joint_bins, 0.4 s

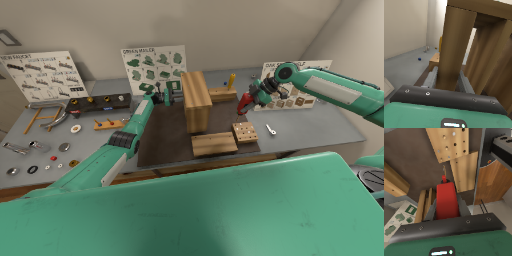R joints 61 75 -68 114 103 -67 -50, 499 -317 231, 6 50 -87, -99 12 0, 42. L joints 47 -2 -20 31 106 -79 77, 725 -51 125, -1 -100 0, -100 1 0, 50. Torso joints 790. Base. Head -9 58. Camera 124 -13 706, 52 -8 -85, -15 -99 0

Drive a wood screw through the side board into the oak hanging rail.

125 137 129 131 132 130 121 74 128 128 128 128 128 128 128 91 128 128 128 128 128 128
